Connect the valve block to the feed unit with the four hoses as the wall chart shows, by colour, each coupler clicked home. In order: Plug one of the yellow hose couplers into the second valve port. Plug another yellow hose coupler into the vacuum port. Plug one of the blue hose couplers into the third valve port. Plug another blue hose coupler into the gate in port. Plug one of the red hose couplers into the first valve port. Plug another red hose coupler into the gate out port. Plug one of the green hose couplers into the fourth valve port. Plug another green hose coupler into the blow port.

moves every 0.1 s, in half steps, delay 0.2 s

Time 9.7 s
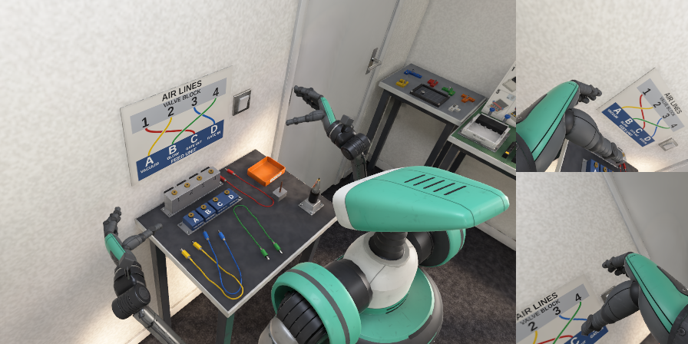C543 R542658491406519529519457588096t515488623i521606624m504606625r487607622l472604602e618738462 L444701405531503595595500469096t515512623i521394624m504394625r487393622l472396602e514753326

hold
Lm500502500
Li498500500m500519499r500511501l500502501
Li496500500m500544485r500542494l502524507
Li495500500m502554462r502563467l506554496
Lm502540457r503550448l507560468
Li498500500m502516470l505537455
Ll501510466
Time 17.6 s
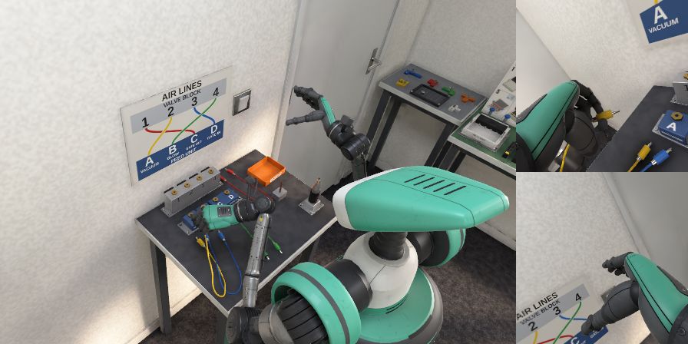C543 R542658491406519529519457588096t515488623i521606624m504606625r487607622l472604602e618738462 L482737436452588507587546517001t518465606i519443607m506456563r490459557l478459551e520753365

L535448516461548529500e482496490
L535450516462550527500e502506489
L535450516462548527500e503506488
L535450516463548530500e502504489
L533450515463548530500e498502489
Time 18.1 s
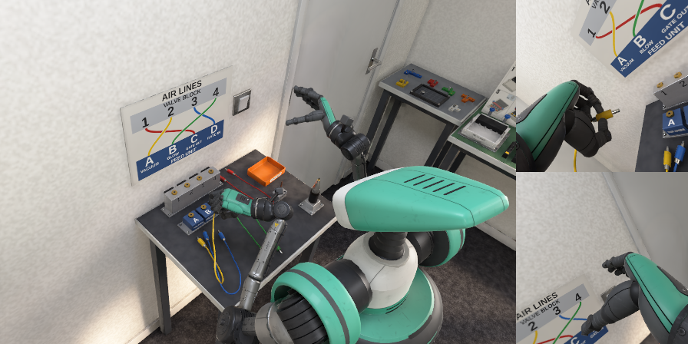C543 R542658491406519529519457588096t515488623i521606624m504606625r487607622l472604602e618739462 L491723440433574505568564463001t518465606i519443607m506455563r490458556l478459551e514751363

L533452513461548529500
L531448514463548530500
L531448514463548530500
L534446514462548527500
L534442514462548527500
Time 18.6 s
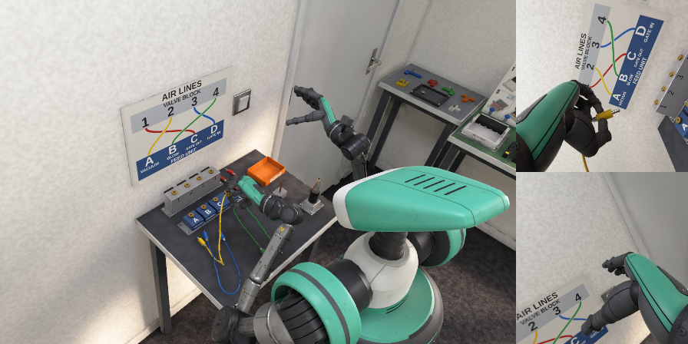C543 R542658491406519529519457588096t515488623i521606624m504606625r487607622l472604602e619738462 L499709444418556514526557422001t518465606i519443607m506455563r490458556l478459551e511750361

L536440515461550529500
L536436515461548529500
L536428515462548527500e466440557
L533418515463546526500e459422564
L522416510468540522500e465418561
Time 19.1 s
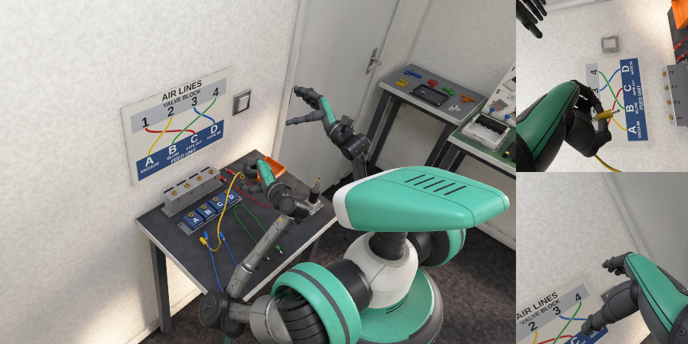C543 R542658491406519529519457588096t515488623i521606624m504606625r487607622l472604602e619738462 L508694448415541533477528407001t518465606i519443607m506455563r490458556l478459551e502741368

L514420505476532517500
L506426502483520510500e484432545
L503434499492510504500e477430530
L501458498497504501500e479450513
Lt502484490i503517489r500499499
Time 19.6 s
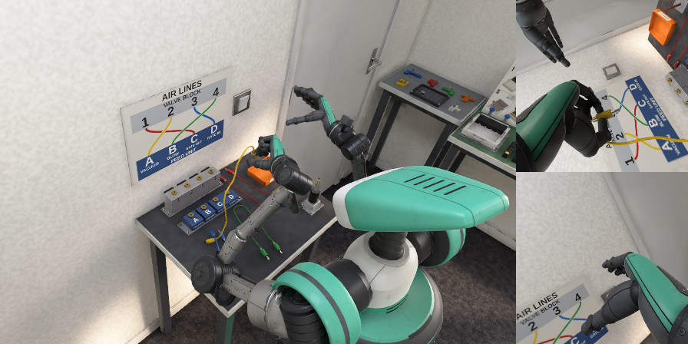C543 R542658491406519529519457588096t515488623i521606624m504606625r487607622l472604602e619738462 L513674451420536548449501414001t518465606i519443607m506455563r490458556l478459551e495722383

Lt502488493i502513492m500499498l500499499
Lt501492496i501509495
Lm500500499
Lm500500501
hold
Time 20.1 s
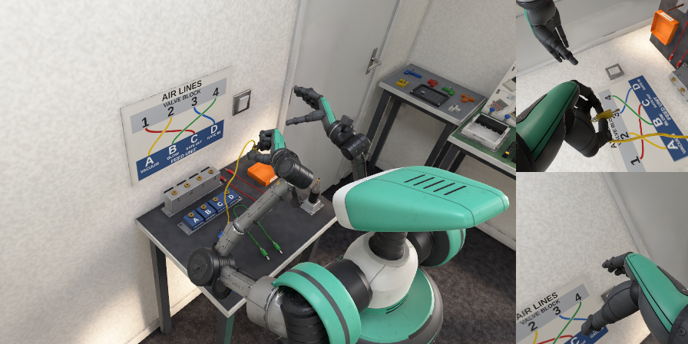C543 R542658491406519529519457588096t515488623i521606624m504606625r487607622l472604602e618738462 L513671451420536549448500415002t518465606i519443608m506454561r490457555l478458550e493716384

hold
hold
L468514497
L435528497
L411532492t501490495i502511494l500501501
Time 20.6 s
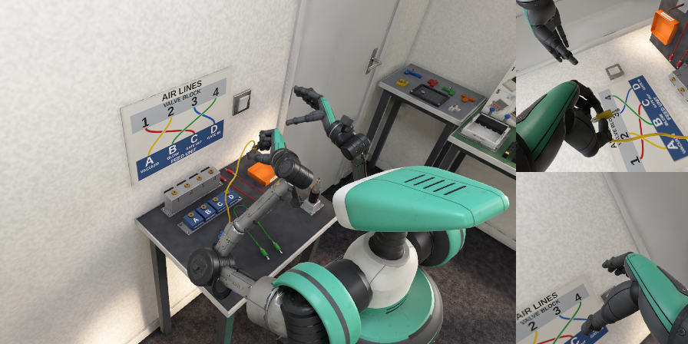C543 R542658491406519529519457588096t515488623i521606624m504606625r487607622l472604602e618738462 L513671451420536549448501415002t518466606i518443608m506454562r490457555l478458550e493716384

L410522487t501491496i502510495
L420492479502502501500
L439458475
L472428474i502510494
L500414478
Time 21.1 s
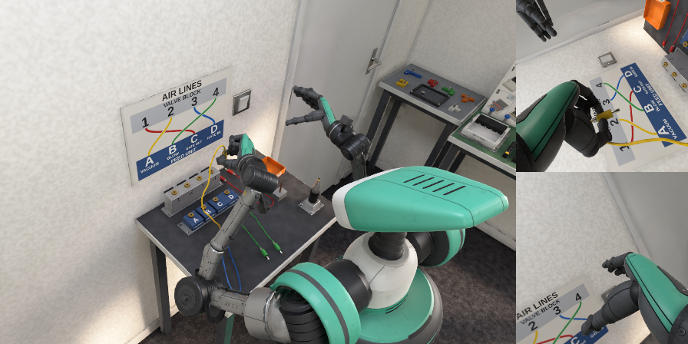C543 R542658491406519529519457588096t515488623i521606624m504606625r487607622l472604602e618738462 L492674448421536549447501415002t518466606i518443608m506454562r490457555l478458551e487724370

L508420488
L497446501500502500500
L477504516e503510499
L461560532e509556472
L454600546t501490495i502511494e514580454
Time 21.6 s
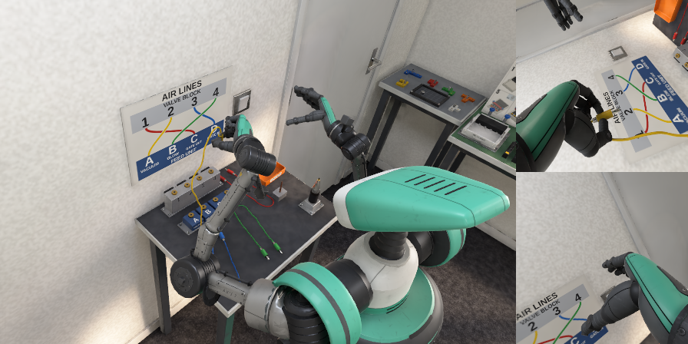C543 R542658491406519529519457588096t515488623i521606624m504606625r487607622l472604602e619738462 L490657445421536550447501415002t518466606i518443608m506454562r490457555l478458551e484710375

L456608554499502502500t501491495i502510494e519578450
L461612561t501489494i503512493e522570457
L464608563502502501500t501486492i503514491e525560464
L467610567502502501500t501484491i503515490e526552472
L467608570t502482490i504517488e527542482
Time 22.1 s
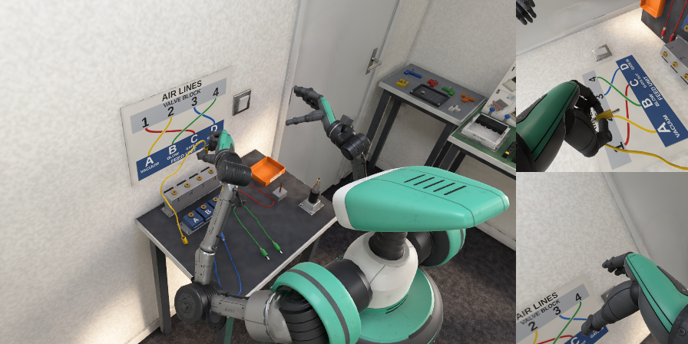C543 R542658491406519529519457588096t515488623i521606624m504606625r487607622l472604602e619738462 L480680457422536551446500416002t518466606i518443608m506454562r490457555l478458551e488726366

L470608572500504500500t502480488i504519486e527536492
L471608570i504520486
L471606570502502501500
L470608569
L468608568
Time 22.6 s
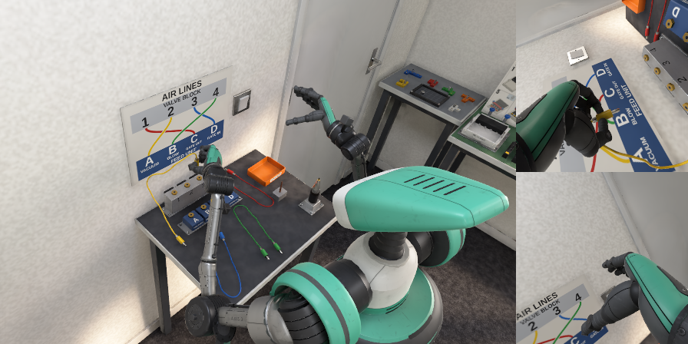C543 R542658491406519529519457588096t515488623i521606624m504606625r487607622l472604602e618738462 L471710476423536552444501417002t518466606i519444607m506454562r490457555l478458551e494737363

L468608565
L469594552
L472574537
L485542519
R501498498
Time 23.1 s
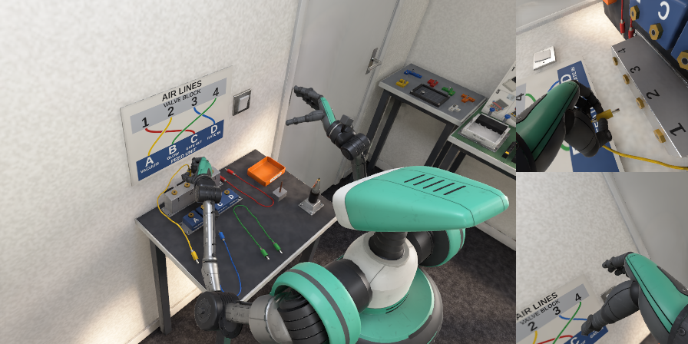C543 R542659491406519529519457588096t515488623i521606624m504606625r487607622l472604602e618738462 L463736492422535552444501417002t518465606i519444608m506454562r490457555l478458551e500739367

L500498500
L500498500500502500500t502483491i504516489
Lt501488494i503513492m500500499r499499499l500499499
Lt501492496i502509494
L500498500r500499500l501500500
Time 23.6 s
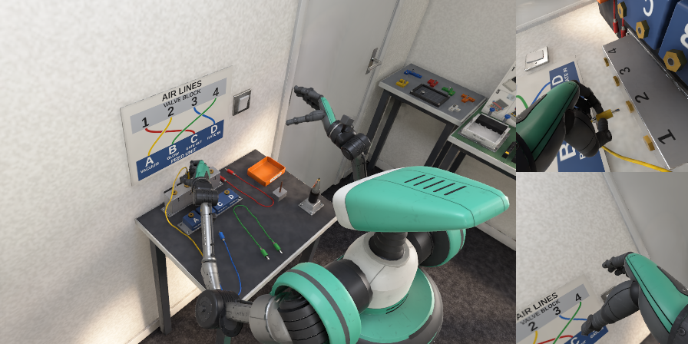C543 R542658491406519529519457588096t515488623i521606624m504606625r487607622l472604602e618738462 L462740494423535553444501417002t518465606i519444608m506454562r490457555l478458551e500739368

Lm500500501r500500501
hold
hold
L501504496
L502510494499500502500
L501514496
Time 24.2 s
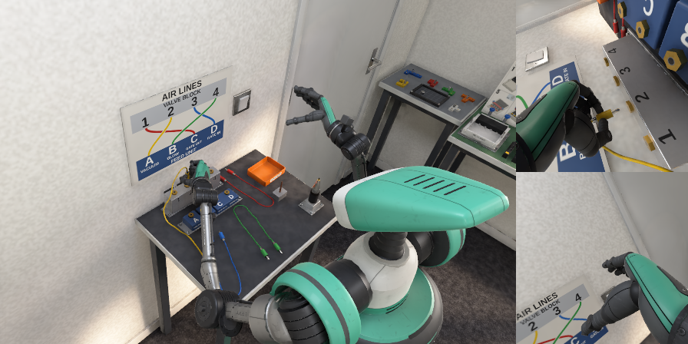C543 R542658491406519529519457588096t515488623i521606624m504606625r487607622l472604602e618738462 L462740494423535553444501417002t518466606i519443607m506454562r490457556l478458550e500739368

L501514498499500502500
L501514498
L501514498
L500508500
hold
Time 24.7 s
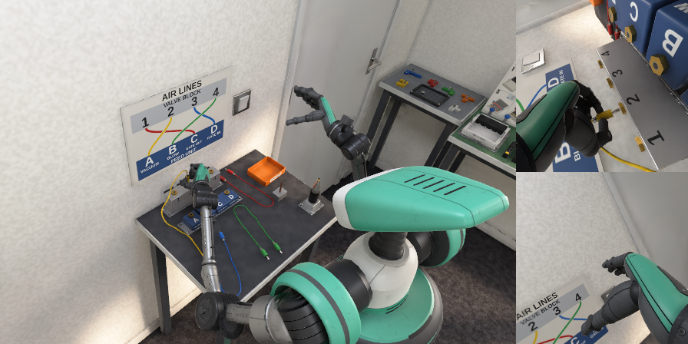C543 R542658491406519529519457588096t515488623i521606624m504606625r487607622l472604602e618738462 L462743493422535553444499417002t518466606i519443607m506454562r490457556l478458550e500740367

hold
L500508500
L498514499
L498520496t500490495i502511494
L497524498t501488494i502513492
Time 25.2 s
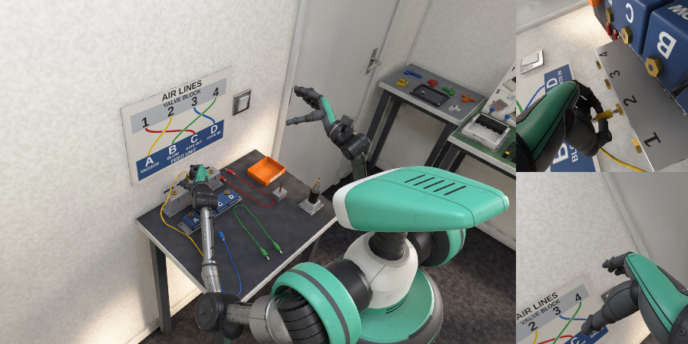C543 R542658491406519529519457588096t515488623i521606624m504606625r487607622l472604602e618738462 L462744493423535553444500417002t518466606i519443607m506454562r490457556l478458550e500740367

L495528497t502486493i503515491
L493530495t503484491i503517489
L493534493t504482490i502519486
L492536494t505480489i504521485
Lt505481489
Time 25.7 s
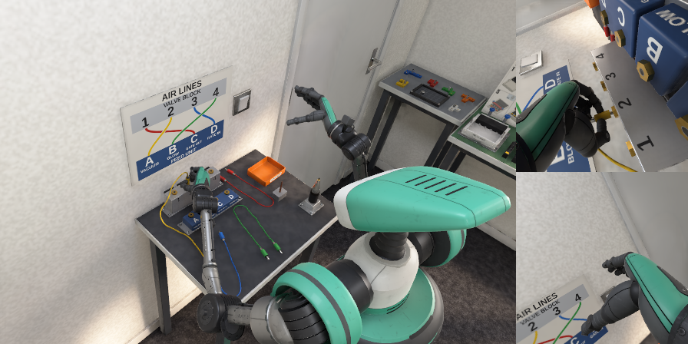C543 R542658491406519529519457588096t515488623i521606624m504606625r487607622l472604602e618738462 L462747493423534554443501418001t516465605i519443607m506454562r490457556l478458550e501741367

Lt505480488i505520486
hold
hold
L497514498e507506500
L498504499
L498496499
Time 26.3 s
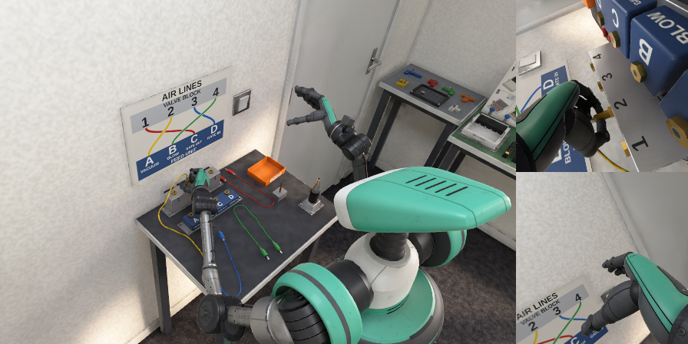C543 R542658491406518529519457588096t515488623i521606624m504606625r487607622l472604602e618738462 L462748493423534554443501418001t516464605i518443607m506454562r490457556l478458550e501741366

L498492499
L498492499
hold
hold
Lt501489495i502511494
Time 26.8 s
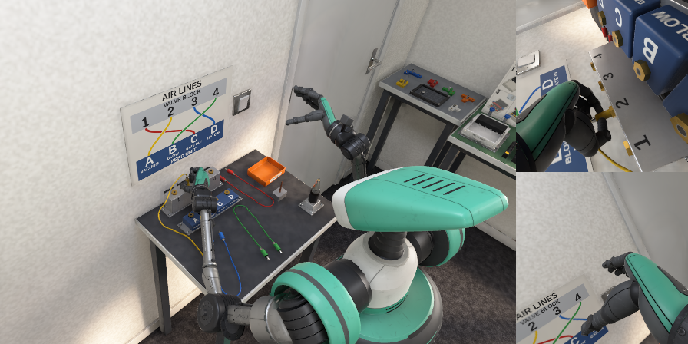C543 R542658491406519529519457588096t515488623i521606624m504606625r487607622l472604602e618738462 L462747493423535553444499417001t518465605i518443607m506454562r490457556l478458550e501741367

L501498498t499500500i500501500
L501498498t500501500i500499500
L502494497t500502500i500499500
L516476487498500499500t500502500i500499499
L535460470496500495500t500503500i500498499
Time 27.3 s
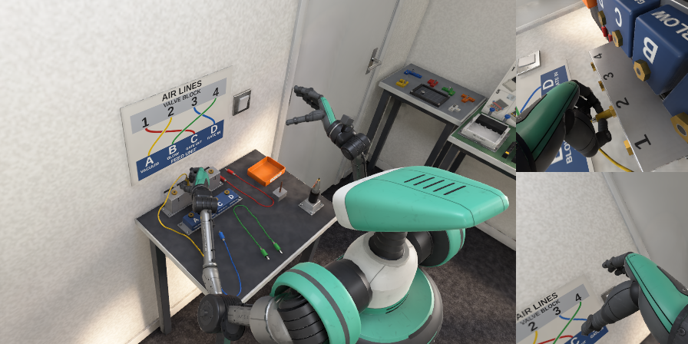C543 R542658491406519529519457588096t515488623i521606624m504606625r487607622l472604602e618738462 L462747493422535553444500417003t518466606i518441608m506454562r490457556l478458550e502741367

L550458445485502483500t499508501i499491500m500501504r500502504l500501503
L553468422474504468500t499510501i498488500m500501506r500501503
L546490411463508458500t499509501m500500506r500502506l501502506
L534512412458508452500t499504500m500500506r500501504l501501503e475484476
L525522418456508451500m500501505r500500504
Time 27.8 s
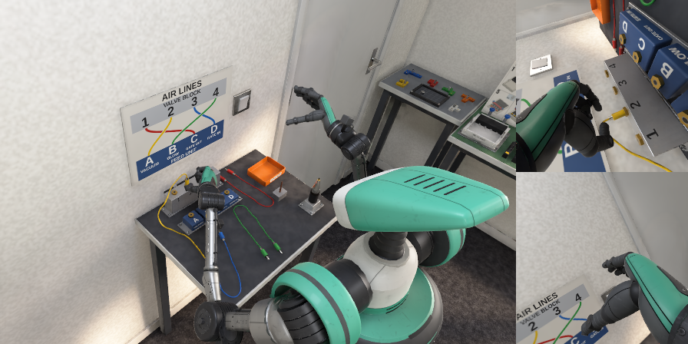C543 R542658491406519529519457588096t515488623i521606624m504606625r487607622l472604602e618738462 L469740485426544551443499418013t517472606i518435608m506455565r490458558l478459552e499742361

L521522423456508448500i500499500m500501504r500500502l500500502
L519522426456508448500r500500502
L520522429456508448500m500500502r500500502
L519522430457508449500m500500501r500500502l500500502
L518524428457508449500
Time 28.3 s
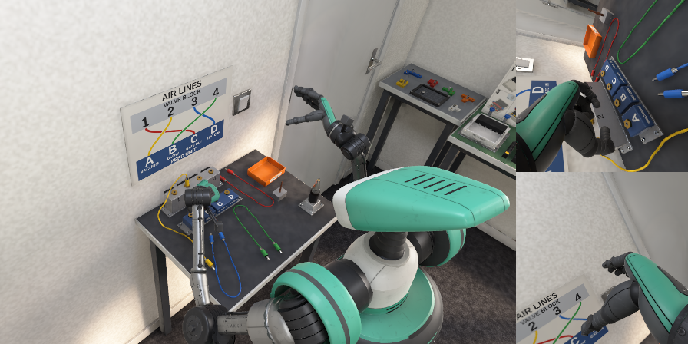C543 R542658491406519529519457588096t515488623i521606624m504606625r487607622l472604602e619738462 L478745461459586529435495424022t516478607i517428608m506456573r490459564l478460557e494738357

L520526424455508450500r500501501l501500501
L522528421455508450500e489490498
L524536415458508452500e479486474
L525544410461508454500e474482453
L519552430470504465500e480486458
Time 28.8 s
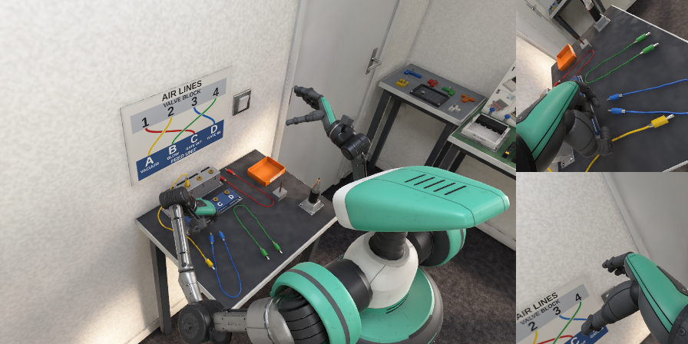C543 R542658491406519529519457588096t515488623i521606624m504606625r487607622l472604602e619738462 L483751443496600499428496430022t516478607i517427608m506456574r490459566l479460559e491735357

L509554458481502478500e494498477
L505538482
L502516494
L500502500498500499500
hold
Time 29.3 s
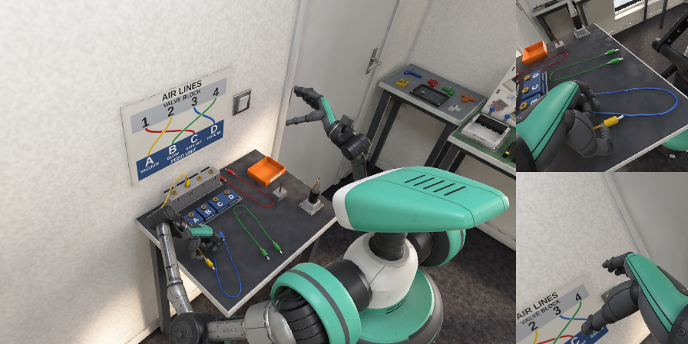C543 R542658491406519529519457588096t515488623i521606624m504606625r487607622l472604602e618738462 L489764425524593473425501434022t516478607i517427608m506456574r490460566l479460559e488733349

hold
L496510499500488500500t501497500i500503500
L492522502500476500500i500502499
L493536500500476500500t501491497i501509497m500500498r500500498l500500499
L496540499500486500500t500497500i500503500m500501500r501500500l500501500
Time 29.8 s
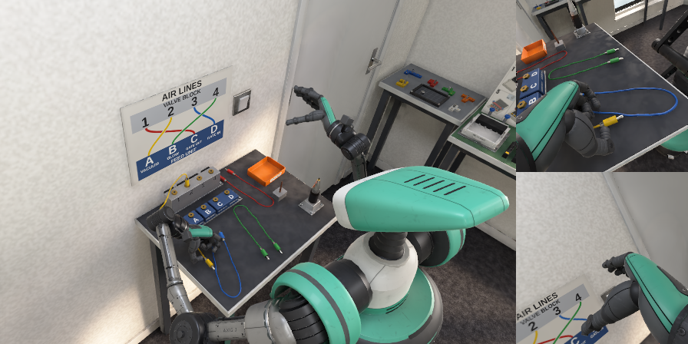C543 R542658491406519529519457588096t515488623i521606624m504606625r487607622l472604602e618738462 L488765425525593473426501432021t516478607i517428608m506456574r490460566l479460559e488734349

L498534499t500494498i501507498m500500499r500500499l500500499
L500524500500500500500t500504501i500499502m500500501r500500501l500500501
L505510496500516500500t501500500i500503500
L510502492500530500500t500503501i499497501
L509500494500526500500i500497501
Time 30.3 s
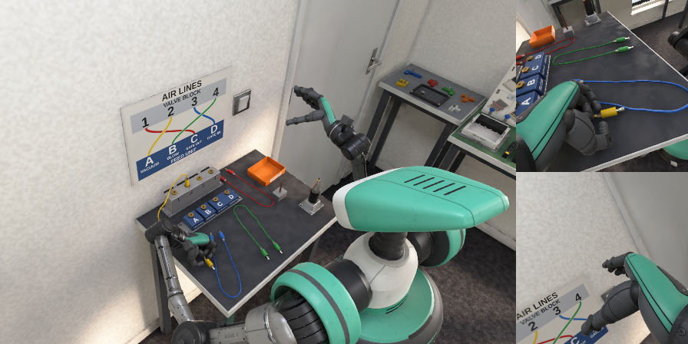C543 R542658491406519529519457588096t515488623i521606624m504606625r487607622l472604602e618738462 L487773426529593476435501424010t517471605i518435606m506457573r490460565l479461559e490736345

hold
Li500498501
hold
Lt500499500i500501500
L502502497t500496500i500505500
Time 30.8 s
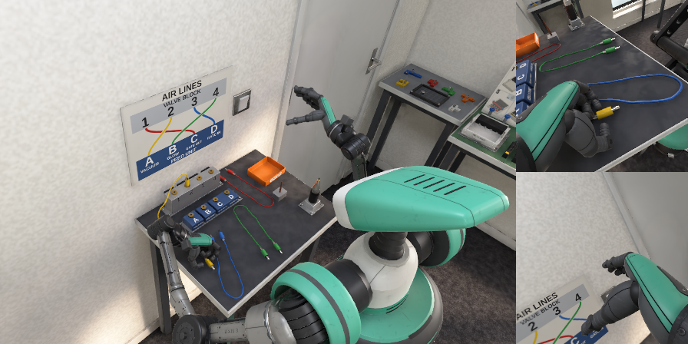C543 R542658491406519529519457588096t515488623i521606624m504606625r487607622l472604602e618738462 L489773424525593472424501435014t517473606i518432608m506456574r490460566l479461560e489735349

L503502495
L503500495t500496500i500505500
Li500505500
Li500505500
Lt500498500i500505500
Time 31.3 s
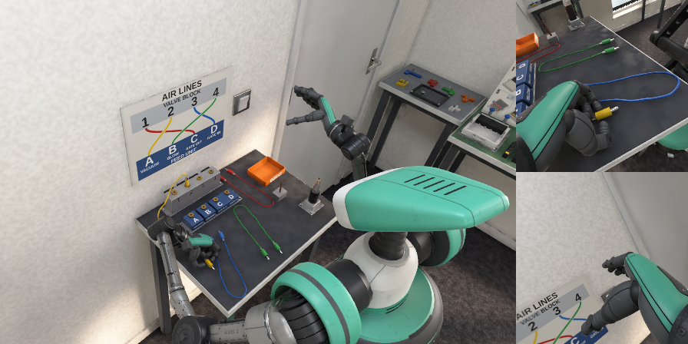C543 R542658491406519529519457588096t515488623i521606624m504606625r487607622l472604602e618738462 L489773424525593472424501435008t517470606i518436608m506457574r490460566l479461560e489736348

Lt500497501i500505500
Li500505500
Lt501494497i501507496m500500499r500500499l500500499
Lt502485491i503515490m500500497r500500497l500500497
Lt503477485i505522484l501500497
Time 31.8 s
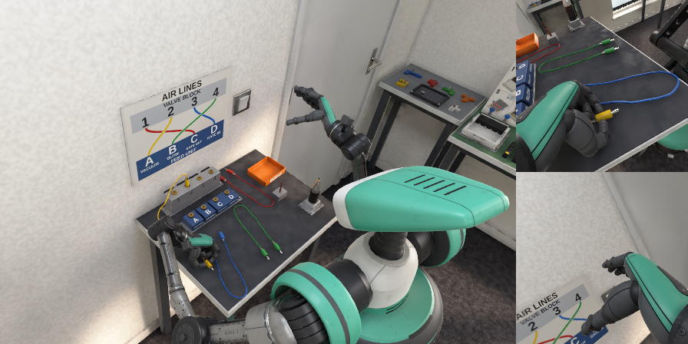C543 R542658491406519529519457588096t515488623i521606624m504606625r487607622l472604602e618738462 L489773424525593472424501435003t517467607i518442609m506457574r490460566l479461560e489735348

Lt503482489i504518488m500500497r500500497
Lt502486493i502514492m500500497r500500497l501499498
Lt502488494i502512493m500500497l501499498
Lt502486493i503515492m500500497r500500497l500500498
Lt501489495i501512494m500500497r500500497l500500498
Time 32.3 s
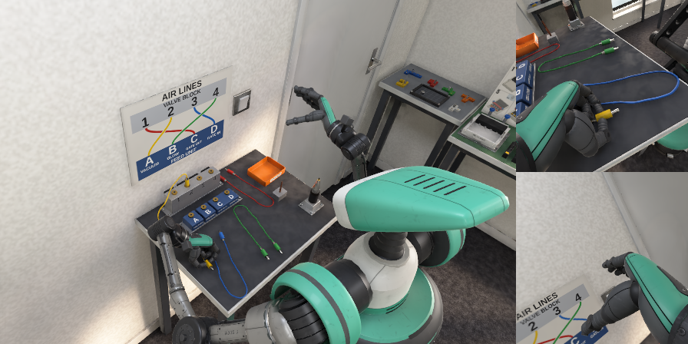C543 R542658491406519529519457588096t515488623i521606624m504606625r487607622l472604602e618738462 L489773424525593472424501435000t518465606i519443607m506456570r490460562l479460556e489736348

Lt501489494m500500497l500500498
L500502500t502486493i503514492m500500497r500499497l500499498
Lt502484491i503516490l500499498
Lt503482489i504518488m500499498
Lt503480488i504520487r499499499l500499499
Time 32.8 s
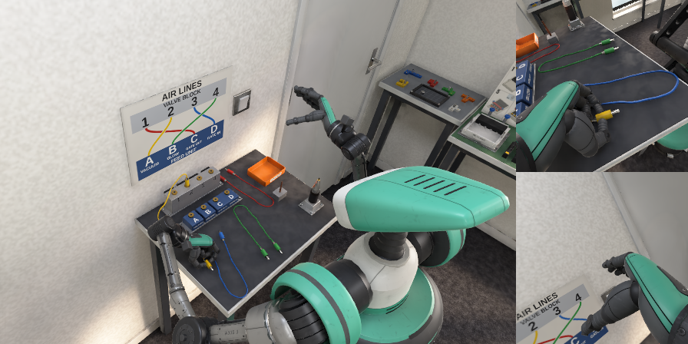C543 R542658491406519529519457588096t515488623i521606624m504606625r487607622l472604602e618738462 L489773424525593472424501435001t517465606i518443608m506456565r490460558l479460553e489736348

Lt503478486i504521485m500499499
Lr499498499
L500500500
L499490502
L498474503501500503500
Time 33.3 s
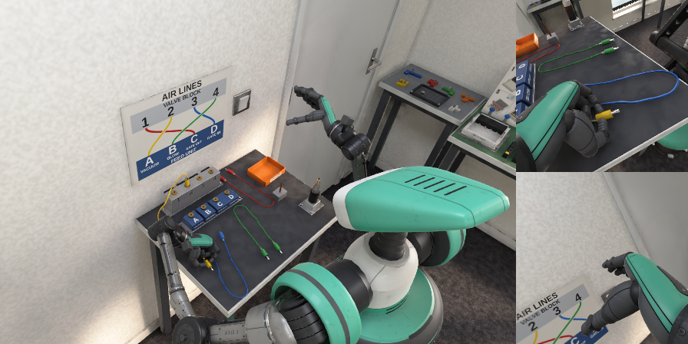C543 R542658491406519529519457588096t515488623i521606624m504606625r487607622l472604602e618738462 L489773424525593472424501435001t517465606i519443608m506455563r490458556l478458551e489736348

L493454517513498513500t503481488i504519487
L487440533525496527500t502485492i503515491m500499499r500499499l500500499
L483442546536494536500t502489495i502511494m500499498
L481456552541494543500m500500499
L479468551543492547500t502488494i503512493
